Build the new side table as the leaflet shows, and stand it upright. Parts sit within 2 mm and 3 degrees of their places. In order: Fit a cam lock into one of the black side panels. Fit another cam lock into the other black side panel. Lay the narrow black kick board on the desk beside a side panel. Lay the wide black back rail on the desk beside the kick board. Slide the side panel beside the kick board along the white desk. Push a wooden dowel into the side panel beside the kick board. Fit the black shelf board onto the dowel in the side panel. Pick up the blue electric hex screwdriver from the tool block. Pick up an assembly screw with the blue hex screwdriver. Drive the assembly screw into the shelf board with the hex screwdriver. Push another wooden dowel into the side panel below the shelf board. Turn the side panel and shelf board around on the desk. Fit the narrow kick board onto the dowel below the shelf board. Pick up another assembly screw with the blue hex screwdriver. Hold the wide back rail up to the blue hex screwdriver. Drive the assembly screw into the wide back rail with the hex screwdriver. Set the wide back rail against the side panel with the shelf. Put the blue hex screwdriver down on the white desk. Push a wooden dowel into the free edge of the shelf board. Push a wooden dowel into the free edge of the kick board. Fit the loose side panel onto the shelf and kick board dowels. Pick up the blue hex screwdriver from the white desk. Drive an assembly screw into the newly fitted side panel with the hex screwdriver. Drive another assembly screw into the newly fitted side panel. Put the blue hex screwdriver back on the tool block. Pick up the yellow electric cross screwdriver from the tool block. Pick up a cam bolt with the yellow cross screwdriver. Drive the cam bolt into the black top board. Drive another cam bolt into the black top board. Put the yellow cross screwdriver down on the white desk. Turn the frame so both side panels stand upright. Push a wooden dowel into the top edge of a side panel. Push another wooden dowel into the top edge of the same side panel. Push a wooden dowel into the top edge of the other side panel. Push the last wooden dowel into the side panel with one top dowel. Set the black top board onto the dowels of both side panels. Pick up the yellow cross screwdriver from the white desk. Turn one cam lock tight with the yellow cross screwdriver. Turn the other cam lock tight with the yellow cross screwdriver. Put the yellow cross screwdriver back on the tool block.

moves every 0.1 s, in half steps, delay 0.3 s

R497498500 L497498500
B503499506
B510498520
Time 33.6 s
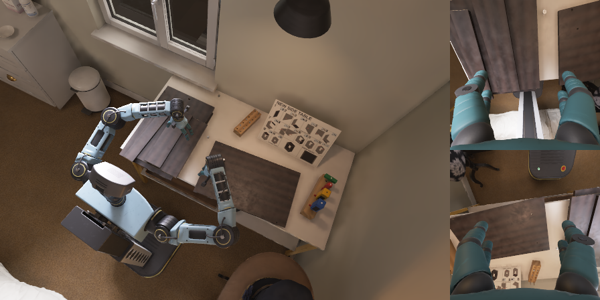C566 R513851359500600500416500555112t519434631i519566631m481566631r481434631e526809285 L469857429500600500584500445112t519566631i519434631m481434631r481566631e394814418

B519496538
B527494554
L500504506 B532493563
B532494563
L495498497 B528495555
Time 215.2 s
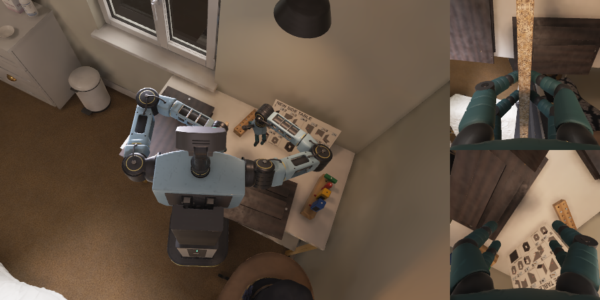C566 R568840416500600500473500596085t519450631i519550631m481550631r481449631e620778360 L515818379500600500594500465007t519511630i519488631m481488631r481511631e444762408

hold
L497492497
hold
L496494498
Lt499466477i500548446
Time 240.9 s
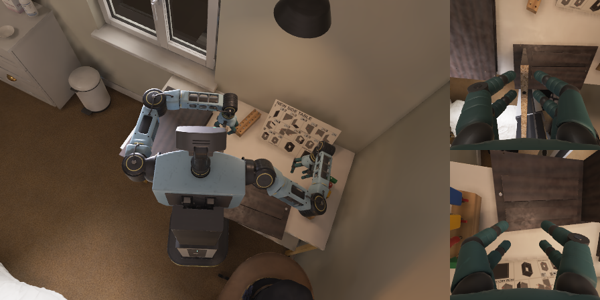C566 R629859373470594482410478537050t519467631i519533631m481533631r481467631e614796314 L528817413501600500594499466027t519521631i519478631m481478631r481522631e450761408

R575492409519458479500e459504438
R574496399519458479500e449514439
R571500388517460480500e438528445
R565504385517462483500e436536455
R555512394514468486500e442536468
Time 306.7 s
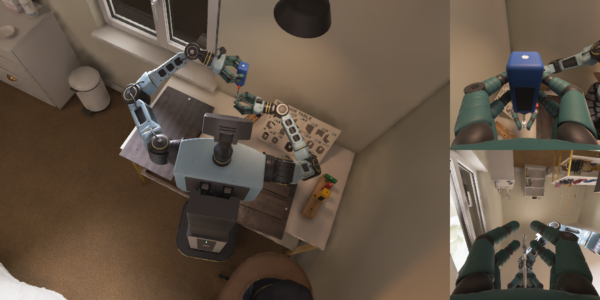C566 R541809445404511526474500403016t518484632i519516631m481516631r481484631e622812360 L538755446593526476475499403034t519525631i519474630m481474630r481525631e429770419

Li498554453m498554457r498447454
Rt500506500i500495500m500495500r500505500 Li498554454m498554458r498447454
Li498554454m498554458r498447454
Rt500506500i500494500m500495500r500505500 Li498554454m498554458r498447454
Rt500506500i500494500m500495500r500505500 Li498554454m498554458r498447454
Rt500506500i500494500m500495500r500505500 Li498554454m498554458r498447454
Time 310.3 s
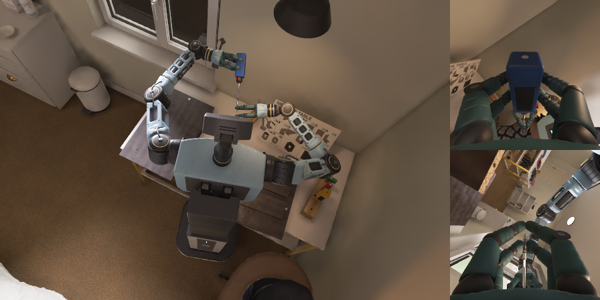C566 R540793421403524504477413457000t518495631i519508631m481509631r481490631e636795357 L540770470593494463477412458034t519525631i519474630m481474630r481524631e449780424

R498454491451500504500 L498544501453500503500i498554454m498554458r498447454
R498452494451500504500 L500544497451500504500i498554453m498554457r498447453
R499452498451500504500t500502499 L500546494451500504500i498554453m498554457r498447453
R498452501451500504500 L499544490453500503500i498554454m498554458r498447454
R498454504451500504500 L498544488452500501500i498554454m498554458r498447454
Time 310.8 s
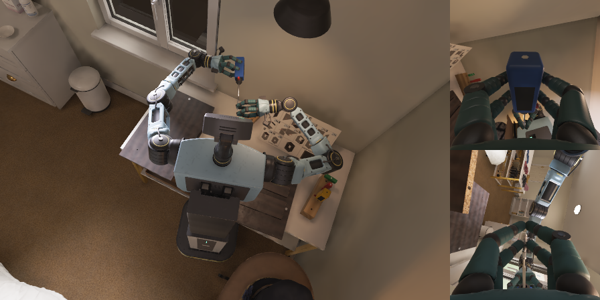C566 R540784419403523496478403490000t518494631i519508631m481509631r481490631e637791360 L540780472593483467479403491034t519525631i519474630m481474630r481524631e451785423

R498456507451500504500 L497544484452500501500i498554454m498554458r498447454
R498456510451500504500e490486532 L497542481452500501500i498554453m498554458r498447453
R499458514453500503500 L498542478453500503500i498554454m498554458r498447454
R499458517453500503500t500503499i500496498 L498540476453500503500i498554454m498554458r498447454
R498458520453502503500 L498540473451500504500i498554454m498554458r498447454
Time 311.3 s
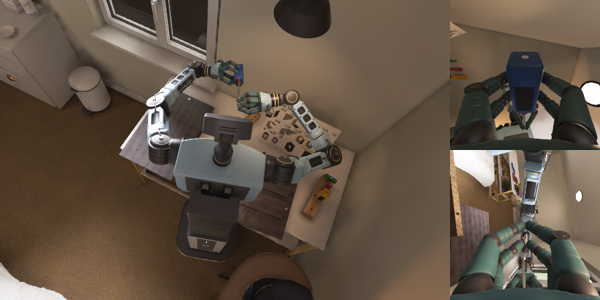C566 R540775420402518489480405524000t518494630i519508631m481509631r481490631e636789365 L540789471593474475481405525034t519525631i519474630m481474630r481524631e449792421

R500460521451502504500e481500534 L497536469450502503500i498554453m498554458r498447453
R499462524451502504500e477508535 L496534467452502501500i498554453m498554458r498447453
R501466526451500504500t500502499i500497499e471520534 L496532464453500503500i498554454m498554458r498447454
R500468528451500504500e466524537 L496530464453500503500i498554453m498554458r498447453
R499470530453500503500e463526536 L496528461453500503500i498554453m498554458r498447453
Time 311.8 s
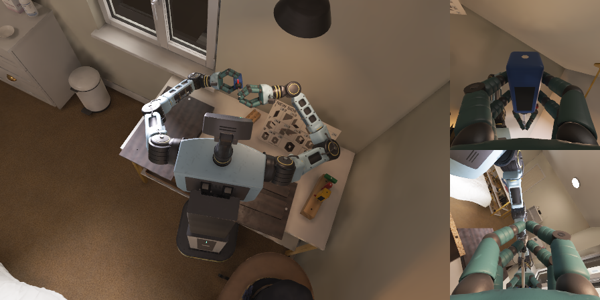C566 R540767424402511484482419555000t518495630i519507630m481509631r481490631e634786371 L540798467594469485483419556034t519525631i519474630m481474630r481524631e443798416

R499472533452502501500e464522535 L497526459452502501500i498554453m498554458r498447453
R500476534452502501500e466518534 L497524456452502501500i498554453m498554458r498447453
R501476536450502503500e470510530 L497520453452502501500i498554453m498554458r498447453
R501480536451500504500e468512530 L497516453453500503500i498554453m498554458r498447453
R501482538451500504500e466510528 L496514451453500503500i498554453m498554458r498447453
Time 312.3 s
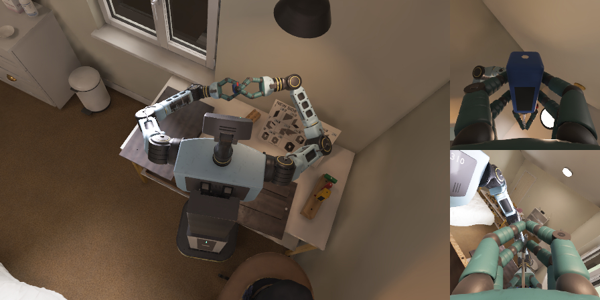C566 R541760430402504482483442580000t518495630i519508631m481509631r481490631e628790378 L539804461594467496484443581034t519525631i519474630m481474630r481524631e436803410

R501486538451502504500e463514528 L496512451453500503500i498554453m498554458r498447453
R501488538453502503500e467510525 L496508451453502503500i498554453m498554458r498447453
R501492538456502503500 L497504453456502503500i498554453m498554458r498447453
R503494534459500503500 L498502457460502502500i498554453m498554458r498447453
R502498527466500503500e477506516 L499500464467502501500i498554453m498554458r498447453
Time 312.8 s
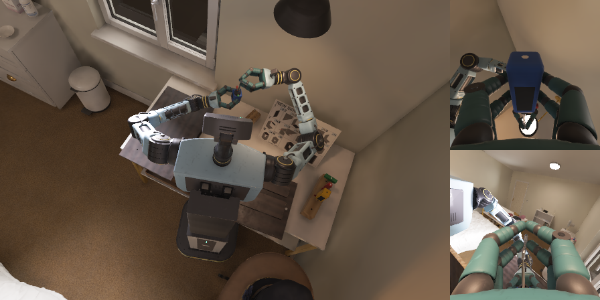C566 R541756439402495482484473595000t518495630i519508631m481509631r481490631e621792384 L539808452595469507484474595034t519525631i519474630m481474630r481524631e428805404

R501498520474502501500e479510512 L500498472474502501500i498554453m498554458r498447453
R499500511484502500500e484510508 Li498554453m498554458r498447453
L498498488i498554453m498554458r498447453
Li498554453m498554458r498447453
L499498496i498554453m498554458r498447453
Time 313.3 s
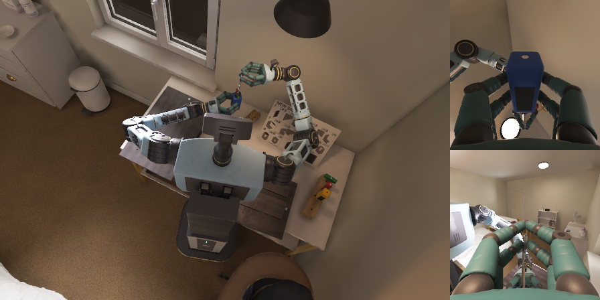C566 R542755446402489484484498599000t518495630i519508631m481509631r481490631e616794388 L539809445595474514485499599034t519525631i519474630m481474630r481524631e422805399

Li498554453m498554458r498447453
Li498554453m498554458r498447453
Li498554453m498554458r498447453
Li498554453m498554458r498447453
R499500496 Li498554453m498554458r498447453
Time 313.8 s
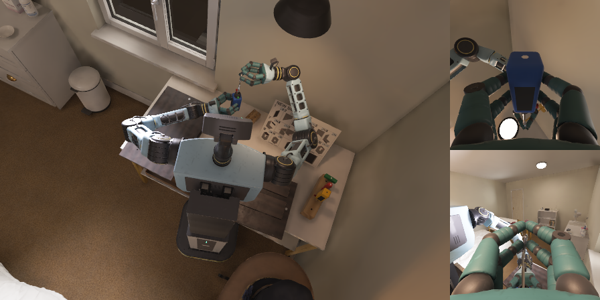C566 R541755446402489485485500599000t518495630i519508631m481509631r481490631e615794388 L538809444595474514486501599034t519525631i519474630m481474630r481525631e421805399

R499502496 Li498554453m498554458r498447453
Li498554453m498554458r498447453
R500502497 Li498554453m498554458r498447453
R500502497 L500496497i498554453m498554458r498447453
R500504497 Li498554453m498554458r498447453
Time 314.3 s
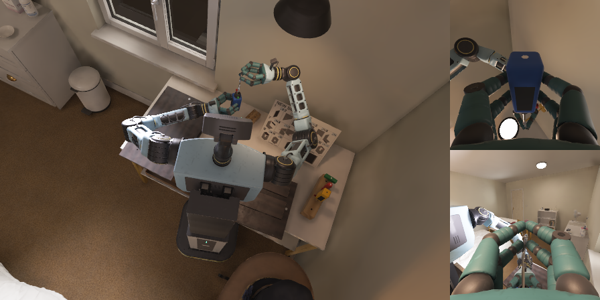C566 R541756446402489485485500599000t518495630i519508631m481509631r481490631e616794388 L538809444596474514486501599034t519525631i519474630m481474630r481525631e422805399

Li498554453m498554458r498447453
R499498496 L500498497i498554453m498554458r498447453
Li498554453m498554458r498447453
Li498554453m498554458r498447453
Li498554453m498554458r498447453
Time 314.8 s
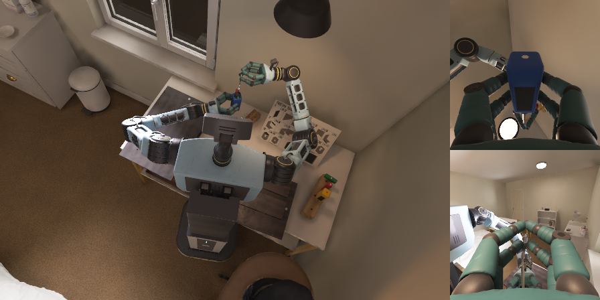C566 R542756446402489485485500599000t518495630i519508631m481510631r481490631e616795388 L538809444596474514486501599034t519525631i519474630m481474630r481524631e422805399

Li498554453m498554458r498447453
Li498554453m498554458r498447453
Li498554453m498554458r498447453
Rt500499500i500499499m500497499r500503498 Li498554453m498554458r498447453
Rt500492500i500506500m500504499r500496499 Li498554453m498554458r498447453
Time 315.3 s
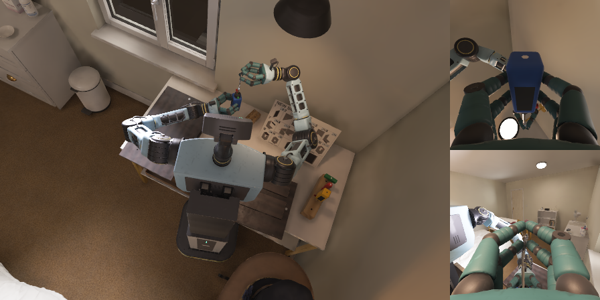C566 R541756446402489485485500599000t518495630i519508631m481510631r481490631e616795388 L538809444595474514486500599034t519525631i519474630m481474630r481524631e422805399

Rt500485501i500514501m500511500r500489500 Li498554453m498554458r498447453
Rt500484500i500515500m500513500r500488500 Li498554453m498554458r498447453
Rt500490500i500510500 Li498554453m498554458r498447453
Rt500496500i500505500 Li498554453m498554458r498447453
Li498554453m498554458r498447453
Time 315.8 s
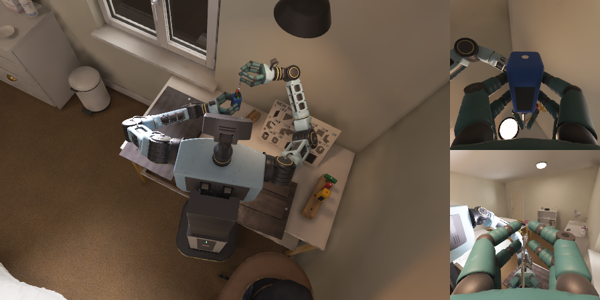C566 R541756446402489485485500599016t518484631i519516631m481516631r481484631e616795388 L538809444595474514486500599034t519525631i519474630m481474630r481524631e422805399

Li498554453m498554458r498447453
R502500496 Li498554453m498554458r498447453
R506500498 Li498554453m498554458r498447453
R516500500 Li498554453m498554458r498447453
R527502501 Li498554453m498554458r498447453
R541504502 Li498554453m498554458r498447453
R552506503 Li498554453m498554458r498447453
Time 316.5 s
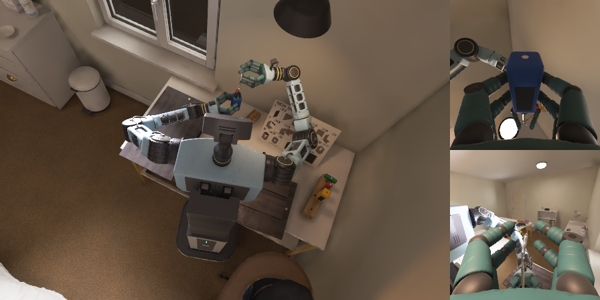C566 R542756446402489485485500599030t518477631i519523631m481523631r481477631e616795388 L538809444595474514486500599034t519525631i519474630m481474630r481524631e422805399

R556504505 Li498554453m498554458r498447453
R552504503 Li498554453m498554458r498447453
R538502502 Li498554453m498554458r498447453
Li498554453m498554458r498447453
R507500499 Li498554453m498554458r498447453
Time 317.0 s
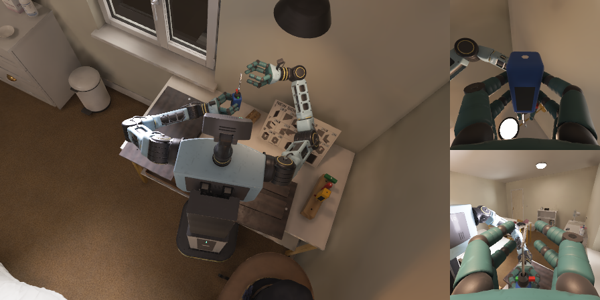C566 R550757447402489485485500599030t518477631i519523631m481523631r481477631e617794387 L538809444596474514486500599034t519525631i519474630m481474630r481524631e422805399

Li498554453m498554458r498447453
Li498554453m498554458r498447453
R499498496 Li498554453m498554458r498447453
R498494494 Li498554453m498554458r498447453
R489476491499506496500 Li498554453m498554458r498447453
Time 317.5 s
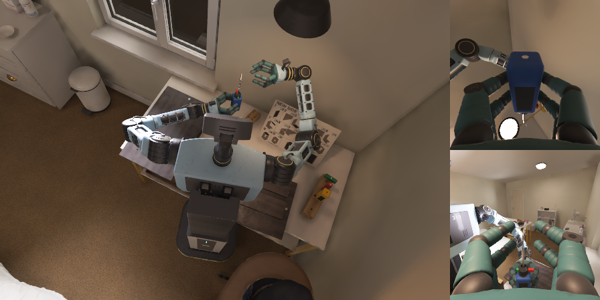C566 R555757448402489485485500599030t518477631i519523631m481523631r481477631e618793386 L539809444596474514486500599034t519525631i519474630m481474630r481524631e422805399

R480454488498514491500 Li498554453m498554458r498447453
R467428483496524485500 Li498554453m498554458r498447453
R459410479495530481500e536450490 L499496496i498554453m498554458r498447453
R451404476495536478500 Li498554453m498554458r498447453
R448406476494538477500 Li498554453m498554458r498447453
